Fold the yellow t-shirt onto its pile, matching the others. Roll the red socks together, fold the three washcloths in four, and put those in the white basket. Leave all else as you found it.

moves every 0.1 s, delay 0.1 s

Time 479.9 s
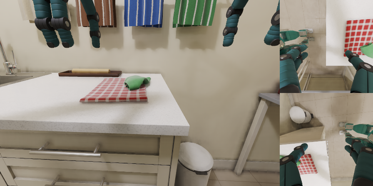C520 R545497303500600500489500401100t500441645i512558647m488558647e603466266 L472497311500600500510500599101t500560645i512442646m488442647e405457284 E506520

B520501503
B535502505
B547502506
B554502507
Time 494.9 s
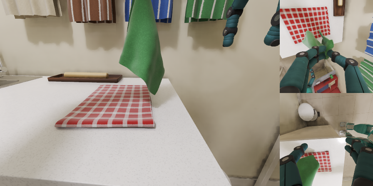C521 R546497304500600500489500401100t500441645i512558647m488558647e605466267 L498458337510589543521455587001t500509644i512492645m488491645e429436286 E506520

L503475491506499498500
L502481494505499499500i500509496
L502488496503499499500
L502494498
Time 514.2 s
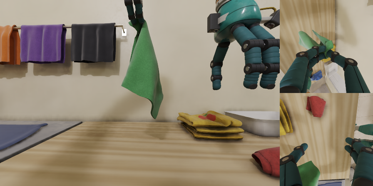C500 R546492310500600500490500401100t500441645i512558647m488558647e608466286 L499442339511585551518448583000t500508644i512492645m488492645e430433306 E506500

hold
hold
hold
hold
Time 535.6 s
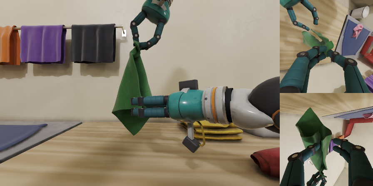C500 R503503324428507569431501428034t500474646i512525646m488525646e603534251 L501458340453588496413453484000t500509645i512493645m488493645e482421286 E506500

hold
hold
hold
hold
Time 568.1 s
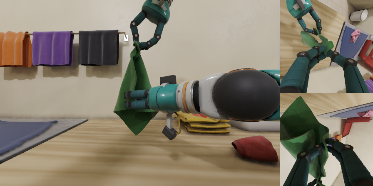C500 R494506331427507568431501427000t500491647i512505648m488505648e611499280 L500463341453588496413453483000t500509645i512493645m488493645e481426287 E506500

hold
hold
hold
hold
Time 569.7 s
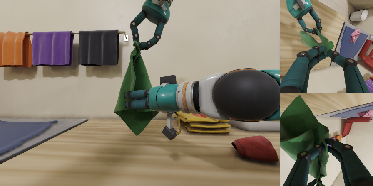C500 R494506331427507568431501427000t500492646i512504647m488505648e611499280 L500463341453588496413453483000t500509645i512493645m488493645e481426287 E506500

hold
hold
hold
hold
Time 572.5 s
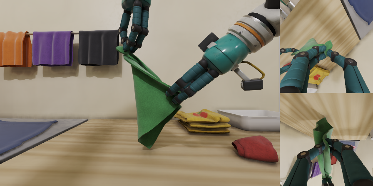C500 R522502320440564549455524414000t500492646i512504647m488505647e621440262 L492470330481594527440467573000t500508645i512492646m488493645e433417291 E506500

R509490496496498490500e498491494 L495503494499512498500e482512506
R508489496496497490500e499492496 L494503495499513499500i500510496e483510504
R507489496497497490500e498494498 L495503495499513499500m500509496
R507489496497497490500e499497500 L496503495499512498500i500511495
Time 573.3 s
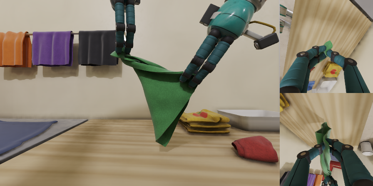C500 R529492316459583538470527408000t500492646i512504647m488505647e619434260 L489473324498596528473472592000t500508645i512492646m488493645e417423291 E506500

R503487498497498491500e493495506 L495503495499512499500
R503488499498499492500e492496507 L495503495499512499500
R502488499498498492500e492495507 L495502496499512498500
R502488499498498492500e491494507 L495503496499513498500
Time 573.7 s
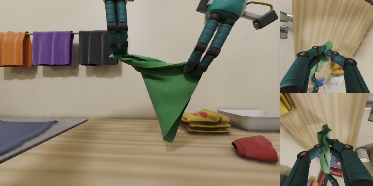C500 R530487316468588534476527407000t500492646i512504647m488505647e617432262 L488473322505596527488474596000t500508645i512492646m488494645e413425291 E506500

R501488499498498493500e490494507 L495504496499513499500
R500488499498499493500e490494507 L496503496499511499500
R500489499498499493500e489494507 L496503496499507500500
R500490500498499494500 L496503496499504500500
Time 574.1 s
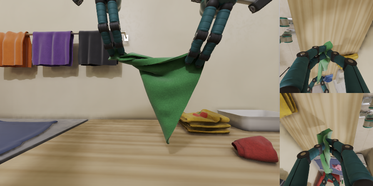C500 R530481315478593529483526405000t500492646i512504647m488505647e611429266 L486475320512596524505475597000t500508645i512492646m488494645e407429290 E506500

R499490500499499494500 L497502497
R499490500499498494500e491496507 L497502497
R499491500499499495500e492499508 L497502497
R500494500499500496500e493500507 L497502498
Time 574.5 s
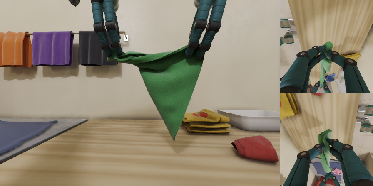C500 R530478314484595527487525404000t500492646i512504647m488504647e608427268 L486476319513596524506475597000t500508645i512492646m488494645e405429289 E506500

R500496501
R500498501500500499500
L499501500
hold
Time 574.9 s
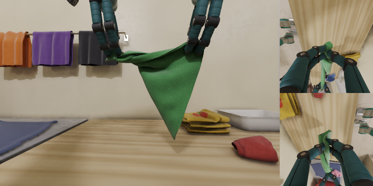C500 R530476314487596525489524404000t500492646i512504647m488504647e606427270 L485476318513596524506475597000t500508645i512492646m488494645e405429289 E506500

hold
hold
hold
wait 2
Li500510496m500508497
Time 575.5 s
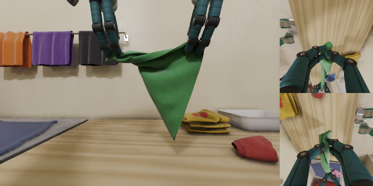C500 R530476314487596525489524404000t500492646i512504647m488504647e606427270 L485476318513596524506475597000t500508645i512492646m488494645e405429289 E506500

Lt500497500i500500501m500498502
Lt500521507i500476506m500477506
Lt500547507i500460506m500453506
R501500501 Lt500556502i500439499m500445502
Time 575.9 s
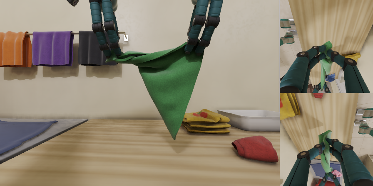C500 R530476314487596525489524404000t500492646i512504647m488504647e606427270 L485476318513596524506476597005t500511647i512488648m488490647e405429289 E506500

Lt500543496
Lt500526494i500470494m500474495
Lt500515495i500488496m500484496
Lm500489497
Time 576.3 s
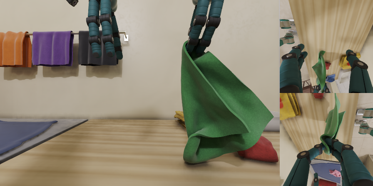C500 R530476314487596526488524404000t500492646i512504647m488504647e606427270 L485476318512596524506476597116t500567649i512431649m488437650e405429289 E506500

Lt500506498m500494498
hold
Lt500501499
Lt500499500
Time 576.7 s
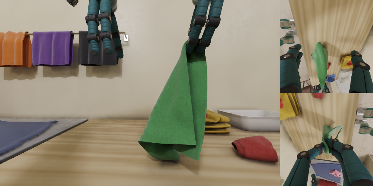C500 R530476314487596526488524404000t500492646i512504647m488504647e606427270 L485476318512596523506476597126t500576646i512426647m488426647e405429289 E506500

hold
hold
hold
hold
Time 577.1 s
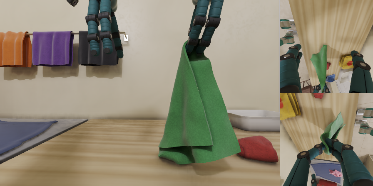C500 R530476314487596526488524404000t500492646i512504647m488504647e606427270 L485476318512596524506476597126t500576645i512426647m488426647e405429289 E506500

hold
hold
hold
hold
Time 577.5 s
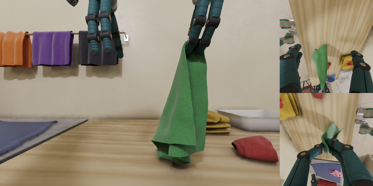C500 R530476314487596526488524404000t500492646i512504647m488504647e606427270 L485476318512596524506476597126t500575645i512426647m488426647e405429289 E506500

hold
hold
hold
hold
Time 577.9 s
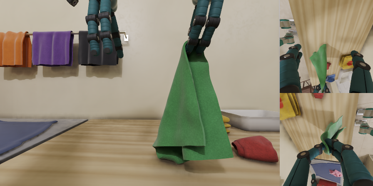C500 R530476314487596526488524404000t500492646i512504647m488504647e606427270 L485476318512596523506476597126t500575645i512426647m488426647e405429289 E506500

hold
hold
hold
hold
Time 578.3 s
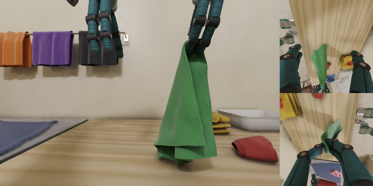C500 R530476314487596526488524404000t500492646i512504647m488504647e606427270 L485476318512596523506476597126t500575645i512426647m488426647e405429289 E506500

hold
hold
hold
hold
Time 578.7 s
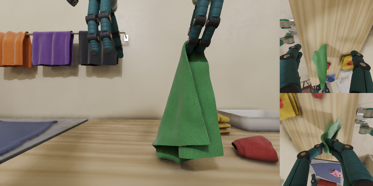C500 R530476314487596526488524404000t500492646i512504647m488504647e606427270 L485476318512596523506476597126t500575645i512426647m488426647e405429289 E506500

hold
hold
hold
hold
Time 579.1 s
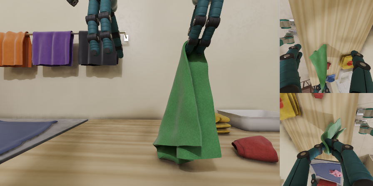C500 R530476314487596526488524404000t500492646i512504647m488504647e606427270 L485476318512596523506476597126t500575645i512426647m488426647e405429289 E506500

hold
hold
hold
hold
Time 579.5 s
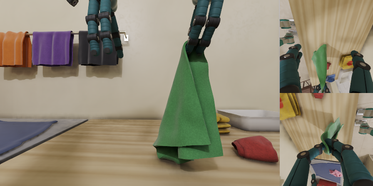C500 R530476314487596526488524404000t500492646i512504647m488504647e606427270 L485476318512596523506476597126t500575645i512426647m488426647e405429289 E506500

hold
hold
hold
hold
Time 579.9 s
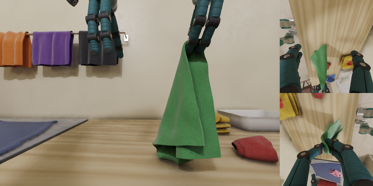C500 R530476314487596526488524404000t500492646i512504647m488504647e606427270 L485476318512596523506476597126t500575645i512426647m488426647e405429289 E506500

hold
hold
hold
hold
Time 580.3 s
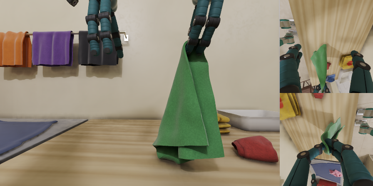C500 R530476314487596526488524404000t500492646i512504647m488504647e606427270 L485476318512596523506476597126t500575645i512426647m488426647e405429289 E506500

hold
hold
hold
Lt500499500m500501500
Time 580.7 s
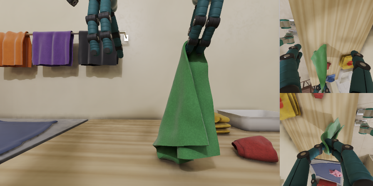C500 R530476314487596526488524404000t500492646i512504647m488504647e606427270 L485476318512596523506476597126t500575645i512426647m488426647e405429289 E506500

R500499501500501500500 L499500500500500499500
R500498501500502500500 L497500500500499498500t500498500
R500496501500503500500 L495500501501499497500t500495502i500504501m500503501
R500494502500505500500 L494500502501499496500t500497500i500503500m500503500
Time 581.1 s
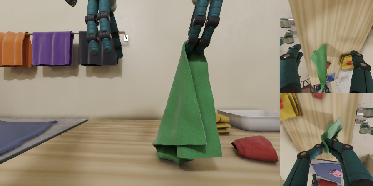C500 R530476315488596526487524404000t500492646i512504647m488504647e606427270 L484476318514596524505476597126t500574646i512426647m488427647e404429289 E506500

R499493503500506500500 L492501502500498495500t500497501i500502501m500502501
R499491503500507500500 L490501502500498494500t500494502i500504502m500505502
R499489504500509500500e494498504 L489501503501497492500t500497499i500503499m500503499
R498488505500511500500e493500506 L488501503501497491500i500507499m500502499
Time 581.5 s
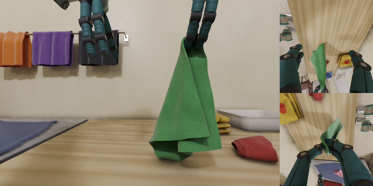C500 R530473316490596527478524405000t500492646i512504647m488504647e604425270 L481476319520595525501474597123t500570647i512429648m488430648e398432286 E506500

R498488506500512500500e491498506 L488502504501497490500t500500498i500506498m500501498
R498487506500512500500e490497506 L488503505501496489500t500495499m500503499
R497487507500512500500 L489502505501496488500t500497500i500503500m500504500
R497488507500513500500 L489503504501497489500t500493500i500504500m500508500
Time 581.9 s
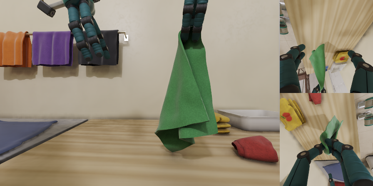C500 R529467318495596528462524411000t500492646i512504647m488504647e600424272 L476477321533590528491473596114t500566646i512437647m488434647e388437279 E506500

R497488507500513500500 L490504504501497489500t500493500i500504500m500505500
R497490507500512500500 L492504505501496489500i500508500m500508500
R497490508500512500500 L493504505501496489500t500492500i500504500m500505500
R497491508500513500500 L493504505501496489500t500493500i500507500m500508500
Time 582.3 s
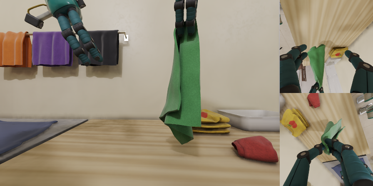C500 R528462322500596529446524420000t500492646i512504647m488505647e595422274 L473478323546583532482474595099t500558646i512442647m488441647e379442272 E506500

R496492509500513500500 L494504505502496489500t500493500i500504500m500505500
R496493509500512500500 L496505505502496489500t500494500i500508500m500508500
R496494509501512500500 L497505505501496489500t500494500i500504500m500505500
R496495509501513500500 L498505505501497489500t500494500i500508500m500508500
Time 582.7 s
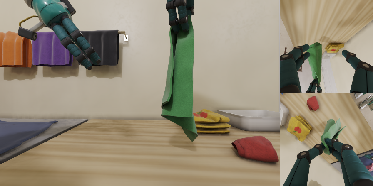C500 R527459325506596528431524431000t500492646i512504647m488505647e588419276 L470480325557573537472476593085t500550646i512448647m488449647e374447265 E506500

R495496509500513500500e484494502 L499505506501497489500t500494500i500505500m500505500
R495497509500512500500e484494502 L500506506501497490500t500494500i500508500m500508500
R495497510500512500500e484497503 L501506505501497491500t500494500i500505500m500505500
R495497510500512500500e483498504 L502507505501497491500t500494500i500508500m500508500
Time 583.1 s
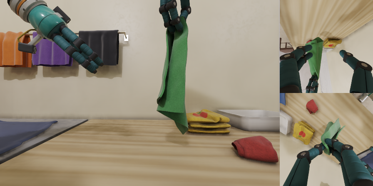C500 R525457329511596527419524446000t500492646i512504647m488505647e581417277 L470482328566563540464480591070t500543646i512456647m488456647e371449260 E506500

R494497510500512500500 L503508506501496490500i500505500m500505500
R493497511500512500500 L504508506501496490500t500495500i500508500m500508500
R493498512500512500500 L505509506501497491500t500495500i500505500m500505500
R492498512500512500500 L506509507501497491500t500495500i500505500m500505500
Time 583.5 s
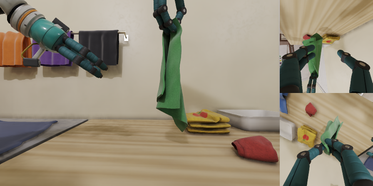C500 R522455334516596524411524462000t500492646i512504647m488505647e573417279 L472485330573552545456485588057t500538646i512463647m488463647e370451259 E506500

R492498512500512500500 L507510507502497490500t500495500i500505500m500505500
R492498512501512500500 L507510507502497491500t500495500i500505500m500505500
R493498511501511500500 L507509506501497492500t500498500i500502500m500501500
R494499509500509500500 L507508505501498493500t500493498i500505499m500505499
